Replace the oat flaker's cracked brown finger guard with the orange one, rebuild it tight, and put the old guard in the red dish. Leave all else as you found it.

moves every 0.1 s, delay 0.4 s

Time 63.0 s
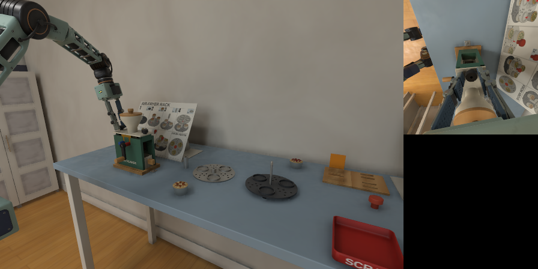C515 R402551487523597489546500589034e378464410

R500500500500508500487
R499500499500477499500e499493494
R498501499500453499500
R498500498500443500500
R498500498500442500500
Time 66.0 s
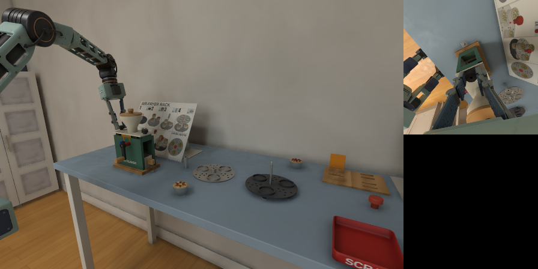C515 R402551487521597486560499580025e378465412

R500499499499492500510e504500496
R500499501499523501509
R500500502499547501500
R499501504499557500500
R501501504499559500500
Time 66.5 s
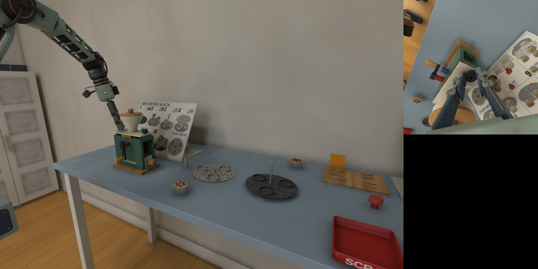C515 R402551486525596510468499595025e378455396

R502501503500559500500e504525532
R503501502500559500500
R503500501500558500500
R502500501500554500497
R502501501499534500500
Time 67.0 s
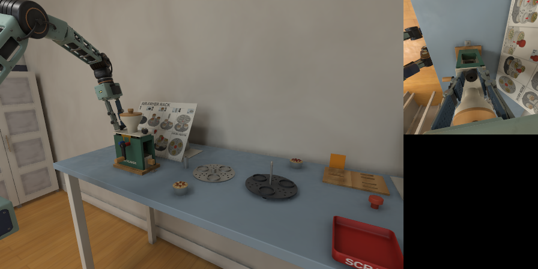C515 R402551487523597489545500589034e377463410

R501500500500513500500
R500500500
hold
hold
hold
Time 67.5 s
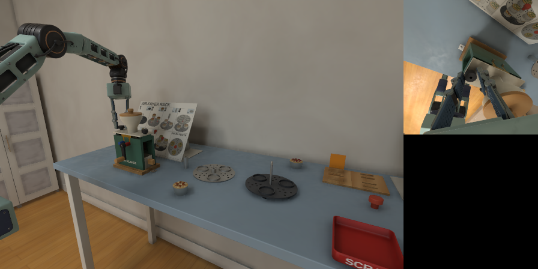C515 R404551488504597475599500514031e380475421

hold
hold
hold
R500501500
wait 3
R499500500499475500487
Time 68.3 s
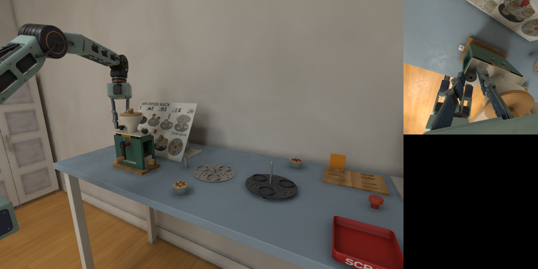C515 R404551488503597475599500512031e380474421

R497500500499451500500e495486488
R496499499500443500500
R498499498501441500500
R499499498500442500500
R500499498500443501500
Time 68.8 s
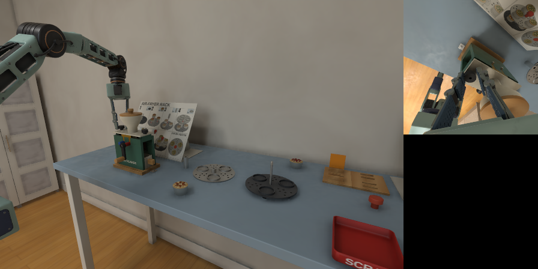C515 R403551488509597476593500537027e379473420

R501499497500443501490e506481467
R501499498499446500505
R501499499499465500500
R501499500500491500510
R501499502499523500509
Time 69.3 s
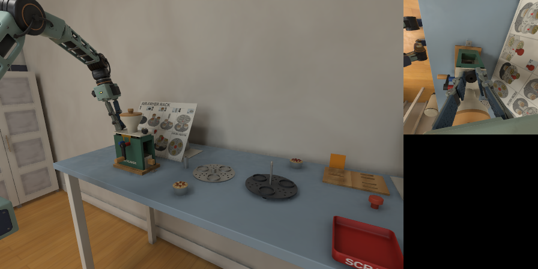C515 R402551487526597498508500600025e377460406

R499500503499547500500
R499501504499557500500
R501500503499560500500e501524534
R502500502499559500500
R502501502499558500500
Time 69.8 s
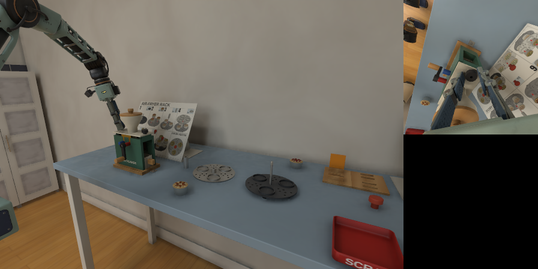C515 R402551486525597503491500600034e379457399

R502501502500559500500
R503501501500555499494
R502501500500534500500
R500500500500509500485
R499499499500478500500e499493494
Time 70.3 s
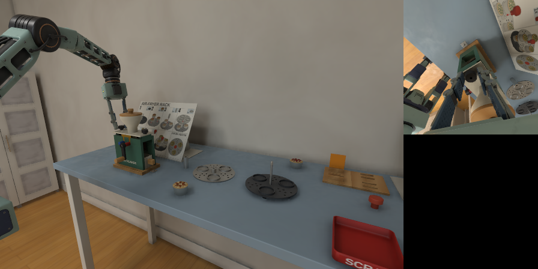C515 R403551488513597477585501552034e378470417

R498499499500453500500
R498499498501444500500
R498499498501445500500
R499497499500467500490e500487484
R500496500
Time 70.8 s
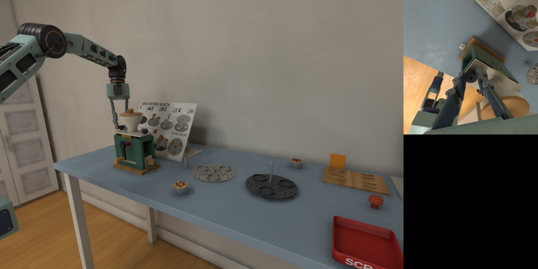C515 R403551488509597475593501536025e380474420

R500497501
R500498500500500500500
hold
R500500500
R500499500
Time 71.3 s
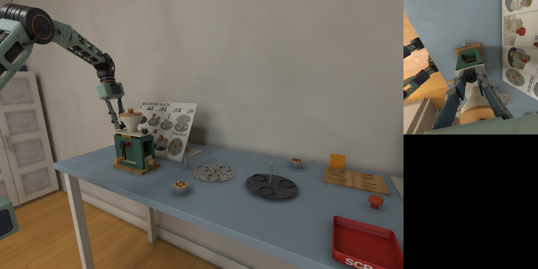C515 R402550487522597486553500585024e378465411

R500494500
R498488497500499500500
R490487486500492500500
R481490473500484500500
R474498466500478500500
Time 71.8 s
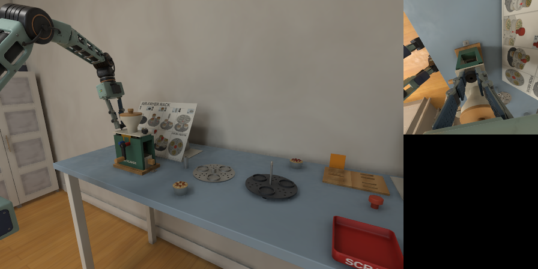C515 R402550487522597486553500585024e378465411

R471510465499473500500
R473525472499472501500
R475538480499472501500
R480545490500475501500
R484548498500478501500
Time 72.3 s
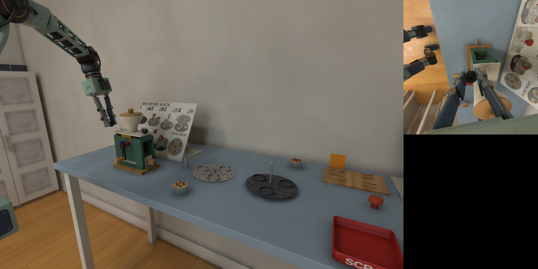C515 R394546475525596493528499596024e373455398

R487549503500480500500e511509517
R489550506500482500500
R492546507500486501500
R495539506501490501500
R497531504501494500500
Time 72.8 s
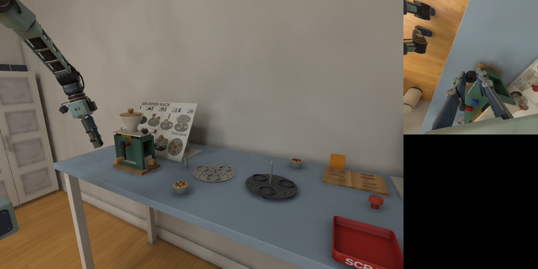C515 R383568468525597504481501598024e369451391

R499522502
R500516500
R500513500
hold
R500505500
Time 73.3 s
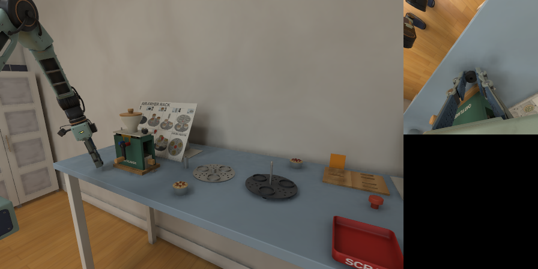C515 R379590471524597509461501592024e374458404

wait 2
R501503500
R501502500
hold
R500502500500500500515
hold
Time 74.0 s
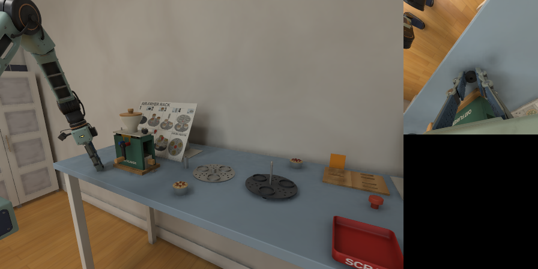C515 R379593471524597510461500592024e373460407

hold
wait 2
R501502500
R501500500
R501495500
R501487499
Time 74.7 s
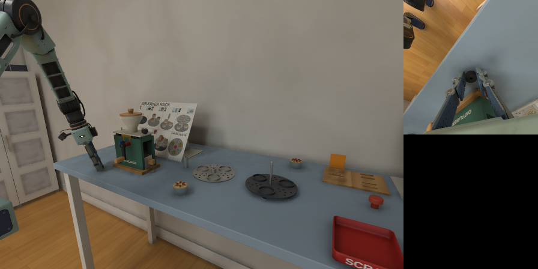C515 R379593471524597510461500592031e373460406

R500474496498496500500
R501464490496491500500
R503460482493484501500
R504460474489477501500
R507462471488473502500
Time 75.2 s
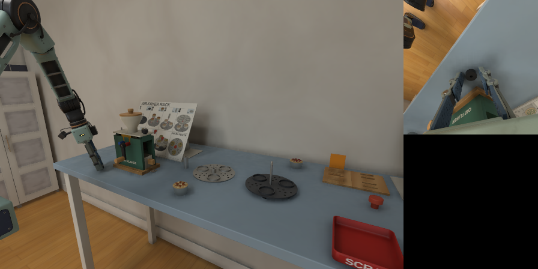C515 R379591471523597510461500592040e373459405

R511463471489472503500
R517466474490472505500
R521469478491471506500
R525471481493470507500
R528474484495470507500
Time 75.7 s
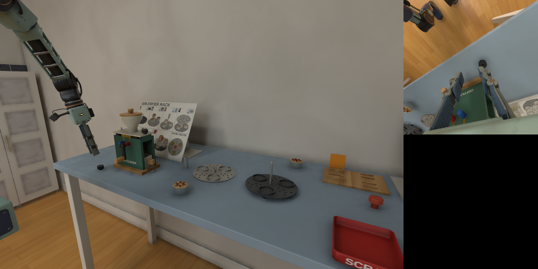C515 R381570460520598504432511573040e372450387

R532476488496470507500e508500489
R534479492498471508500e516502493
R536481496500471508500
R536484499502471507500
R537486503504471507500
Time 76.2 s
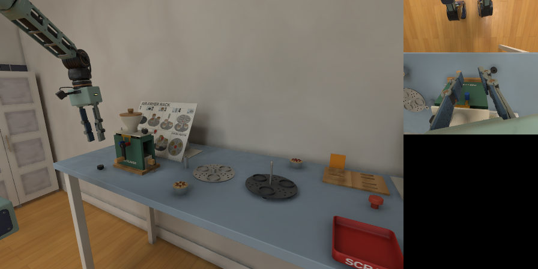C515 R393553449509600499404510525040e369445373

R538487506505471507500
R538489510507471506500
R538491514508471505500
R536493516509472504500
R533495519511473503500
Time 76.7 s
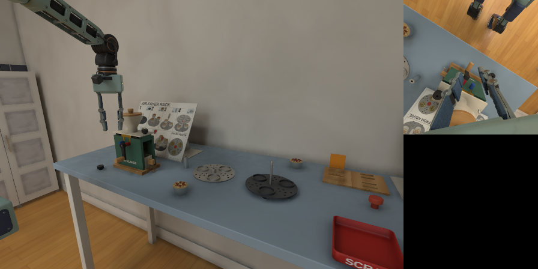C515 R413543448495600501405495470040e380448371

R527499524510477502500
R518505527507484501500
R508508524504491501500
R501507515
R499503507
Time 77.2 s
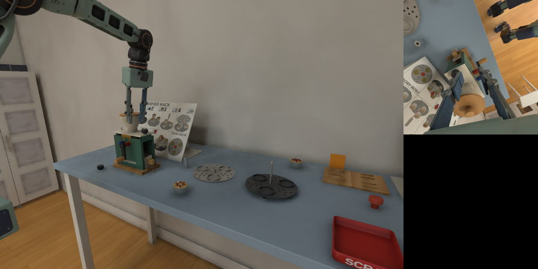C515 R432538456481598510434495425040e402458373

R499501502e501501498
hold
hold
R499505500
R499512500501500499497
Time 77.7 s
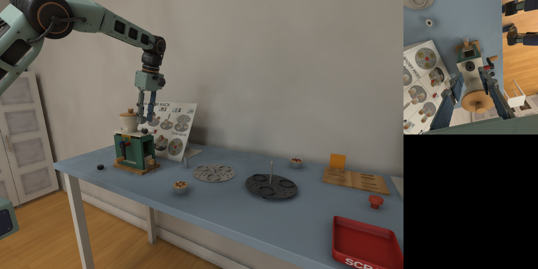C515 R437540466477597513447499415040e411467380

R500520499
R500523499501501500496
R500520499500501500500
R500515499
R500507500
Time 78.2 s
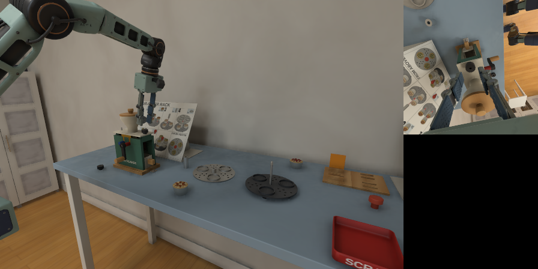C515 R436543466478597514447500415038e411467379

R500502500500500500483
hold
R500501501
hold
hold
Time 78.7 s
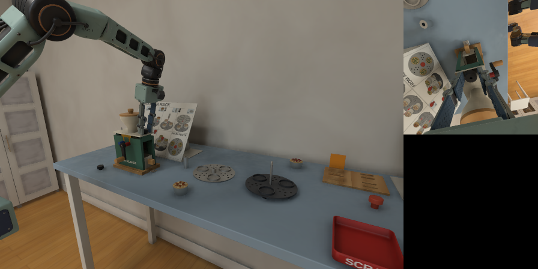C515 R436552466478597514447500416035e413468378

hold
R500501500500496500500
R500501501500475500500
R500501502500453499500
R500501503500444499500
